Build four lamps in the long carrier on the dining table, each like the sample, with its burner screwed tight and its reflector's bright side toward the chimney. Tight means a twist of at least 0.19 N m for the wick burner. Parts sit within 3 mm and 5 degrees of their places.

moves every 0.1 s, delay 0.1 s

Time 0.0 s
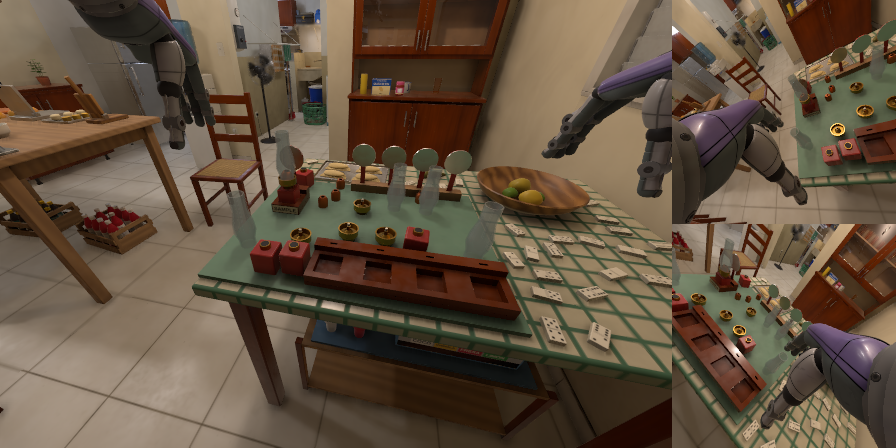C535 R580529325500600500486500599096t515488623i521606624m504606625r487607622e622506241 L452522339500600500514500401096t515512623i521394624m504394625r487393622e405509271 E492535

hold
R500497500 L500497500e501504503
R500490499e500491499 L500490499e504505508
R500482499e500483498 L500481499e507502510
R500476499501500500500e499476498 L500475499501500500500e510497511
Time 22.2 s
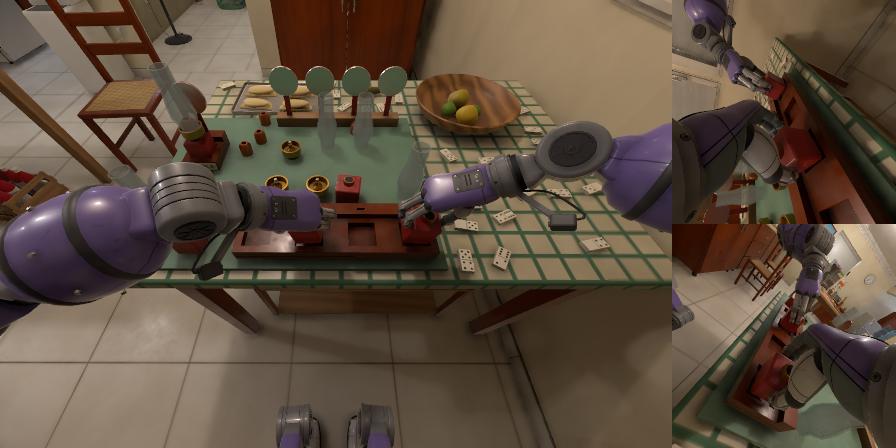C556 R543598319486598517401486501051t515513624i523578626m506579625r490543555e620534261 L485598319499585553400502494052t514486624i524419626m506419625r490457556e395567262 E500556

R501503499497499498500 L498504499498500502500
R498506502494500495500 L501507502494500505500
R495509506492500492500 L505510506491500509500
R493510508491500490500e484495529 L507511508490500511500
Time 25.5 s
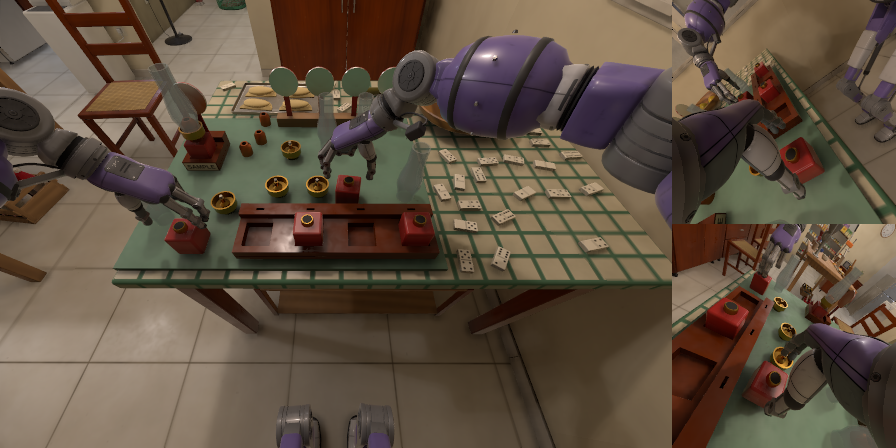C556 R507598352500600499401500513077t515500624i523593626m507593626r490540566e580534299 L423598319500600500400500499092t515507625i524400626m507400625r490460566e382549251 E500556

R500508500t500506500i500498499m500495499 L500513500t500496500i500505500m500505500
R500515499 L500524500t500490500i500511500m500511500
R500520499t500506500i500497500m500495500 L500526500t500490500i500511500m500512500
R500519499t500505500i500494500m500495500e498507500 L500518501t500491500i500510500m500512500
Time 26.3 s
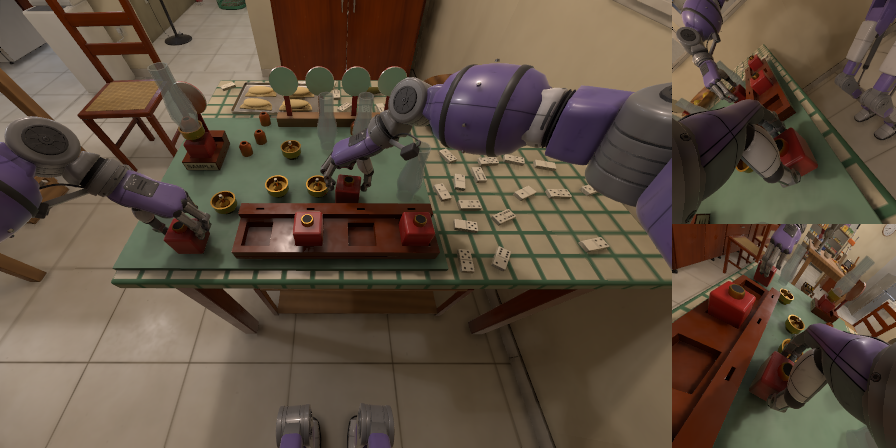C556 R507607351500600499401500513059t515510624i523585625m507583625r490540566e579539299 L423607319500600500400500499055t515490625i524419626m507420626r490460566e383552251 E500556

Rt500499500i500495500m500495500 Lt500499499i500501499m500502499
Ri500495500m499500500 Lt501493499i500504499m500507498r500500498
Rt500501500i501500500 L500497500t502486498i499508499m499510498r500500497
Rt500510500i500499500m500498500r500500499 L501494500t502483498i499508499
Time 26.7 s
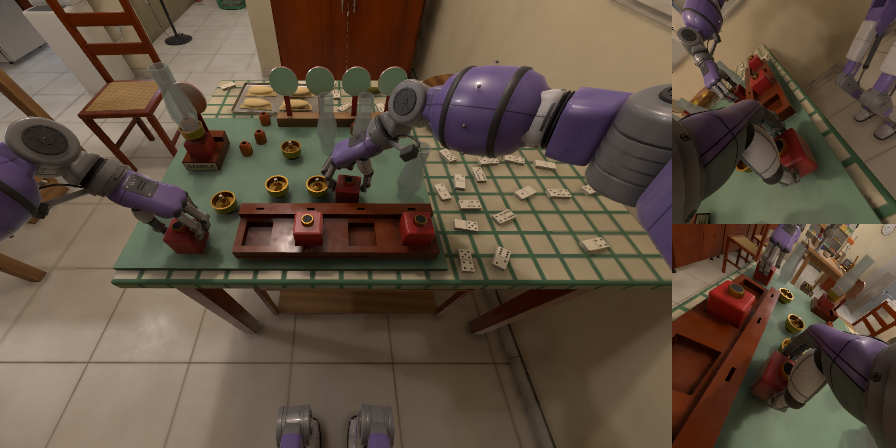C556 R507608351500600499401500514055t515510624i523579625m506580625r490540566e579539299 L423607319500600500400500499052t515489624i524421625m507422625r490460565e383552251 E500556

Rt501517499i500496500m500494499r500500497 L502488501t501481498i499510499m500509499r500500497
Rt501518498i499491499m500491498 L504484500r500500497
Rr500500497 L509479500501500499500m500510498
R500499500t501517498i499489499m500489498r500500497 L516478500502500498500r500500497
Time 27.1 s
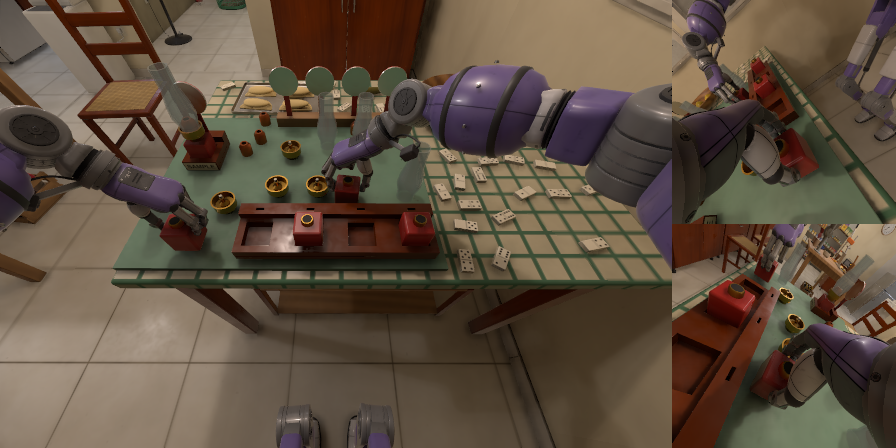C556 R507607351500600499401500514051t515514625i524580625m506580625r490540563e579539299 L424602319500600501400500499051t515488624i524422625m507422626r490459561e382551251 E500556

R500493500 L525479500503500497500e499494502
R501485499r500500497 L532481500503500496500
R502474496501499501500t501518497m500491498r500501497 L537483500504500496500r500499498
R503466490502498501500 L540486499505500495500
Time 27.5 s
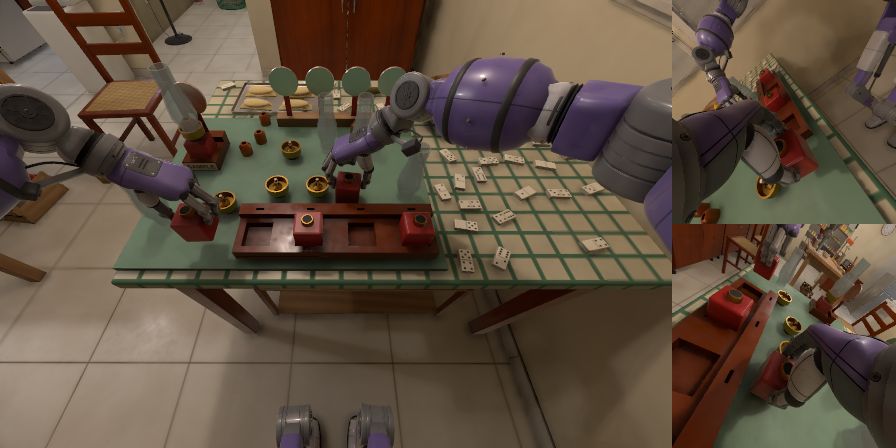C556 R508604351500600499401500514051t515513625i524579626m506579625r490540559e580537299 L435594319504600505400504499051t515489624i524423625m506423626r490459559e382549252 E500556

R505462476504497503500e529477487 L540489499505500495500
R509465461505496505500r500501498e540478478 L538493499504500495500r500499498
R513478447506494506500e547487469 L534497499504501496500
R514491442507493507500e544496466 L529501500503501496500
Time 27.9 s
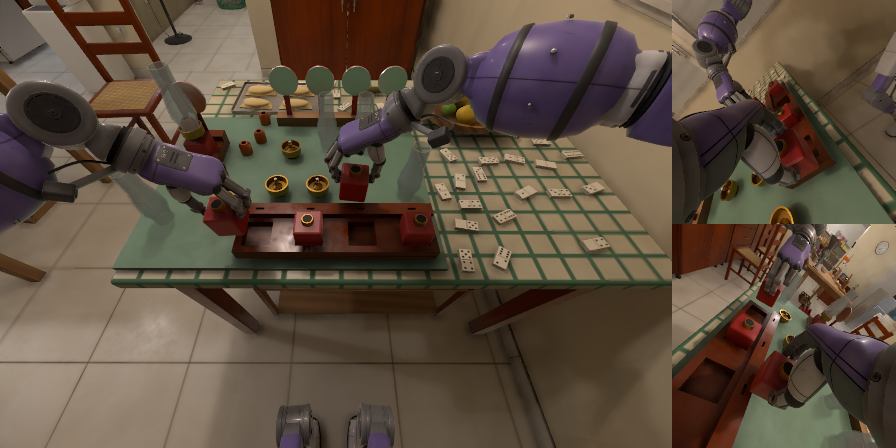C556 R510589340494600506401494509051t515513624i524579626m506579625r490542557e591529294 L452590319511599511401511500051t515489625i524423625m506423626r490458556e384552255 E500556

R512506448506494506500 L519509500502500497500
R508515463504495505500 L508513500
R504518479502497503500 L502513500
R501515493 L500508500
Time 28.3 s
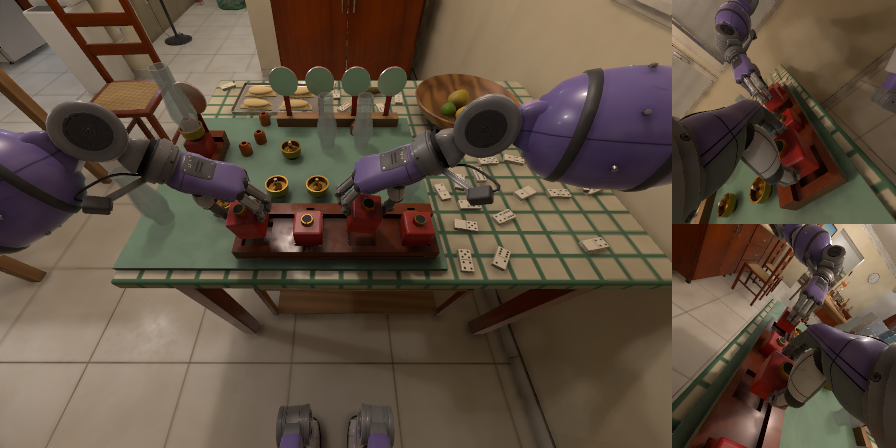C556 R514592321486598513401486500051t515513624i524579626m506579625r490542556e606530281 L458594319514598514401514500051t515489625i524423625m506423626r490458556e386555257 E500556

R500509499
hold
hold
hold
L501500500501501499500
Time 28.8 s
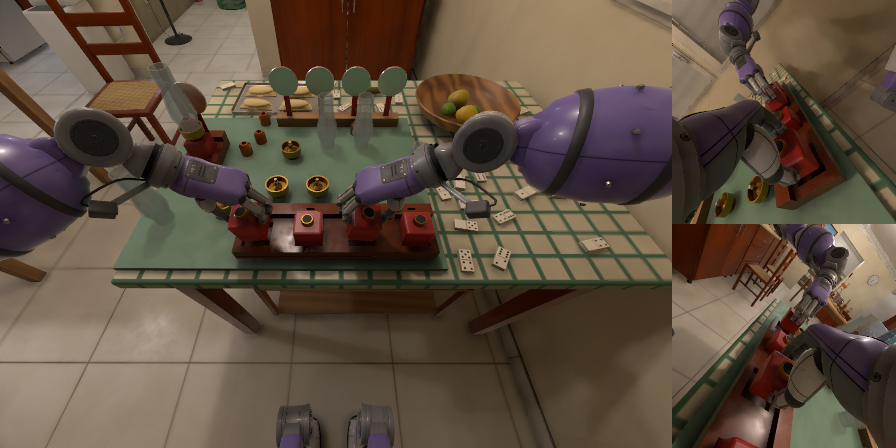C556 R514595320485598513401485500051t515513624i524579626m506579625r490542556e607532281 L458595319514598514401514500051t515489625i524423625m506423626r490458556e386556256 E500556

R500500500 L501500501501501498500
R501504501499499501500 L501504501501501498500t500481498r500499500
R502508502498499502500 L500507500
R503508500 L498507497
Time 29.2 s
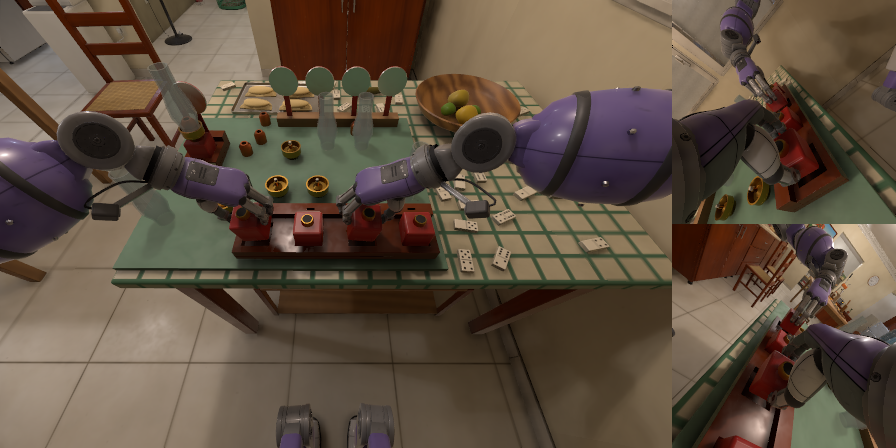C556 R515597321485598512401485499051t515513624i524579626m506579625r490542556e607533281 L459597320516598515401516502051t515489625i524423625m506423626r490457556e386557256 E500556

R504504497 L496504495
R505502494 L495501495
R504502495 L496501496
R501503499497500498500 L499503499498500503500
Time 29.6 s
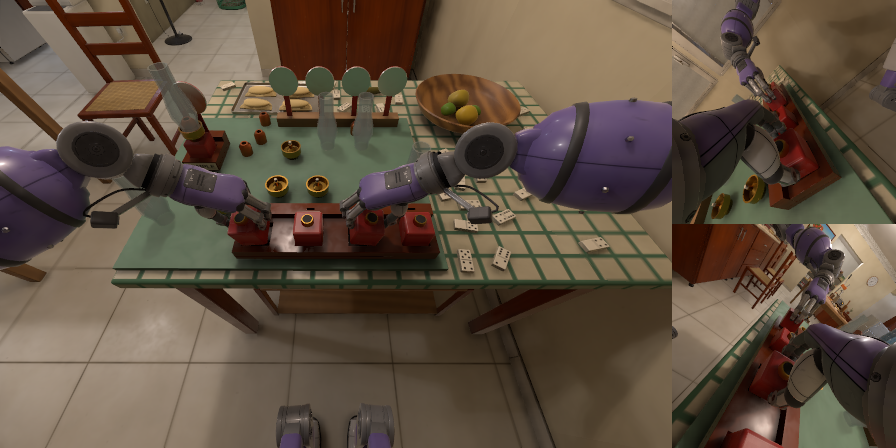C556 R516599319483598512401483499051t516513624i524579626m506579625r490542556e608535279 L457598318516598515401516502051t515488625i524422626m506422626r490457556e385556254 E500556

R498506503494500495500 L502506502495500506500
R494510506492500492500e481495520 L505509507492500509500
R493512507491500490500e477494523 L507512508490500510500
R494509506492500492500 L506510506492500508500
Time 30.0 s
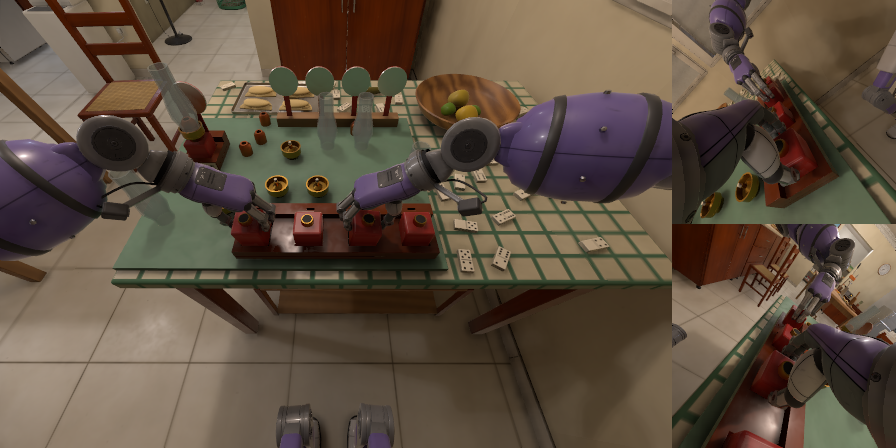C556 R515602321491600503400491500051t515513624i524579626m506579625r490542556e604534283 L458601319508599507400508501051t515488625i523422626m506422626r490457556e388558258 E500556

R496505504496500496500 L504506503496500504500
R498502501499500498500 L502502501498500502500
hold
L500500500500500500500
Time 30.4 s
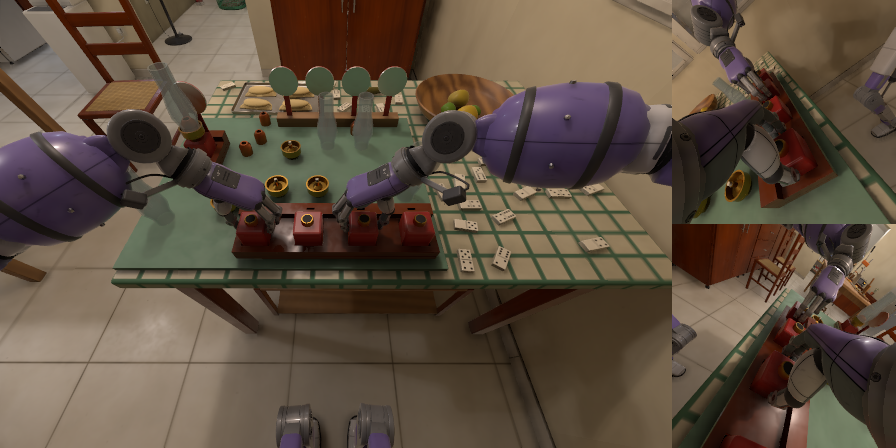C556 R514604322497600498400497500051t515513624i524579626m507579625r490542556e598533288 L460603320502600501400502500051t515488625i524422626m506422626r490457556e392560264 E500556

hold
R500501500t500514499i500493499m499493499r500501500 Lt500487498i499507499m500507498
R500500500t500505500i500498500m500498500 Lt500495500i500502500m500503500
R500499500t500499500i500501500m500501500r500499500 L500498501t500501500i500499500m500499500
R501494501t500499500i500501500m500501500r500499500 L500494501t500501500i500498500
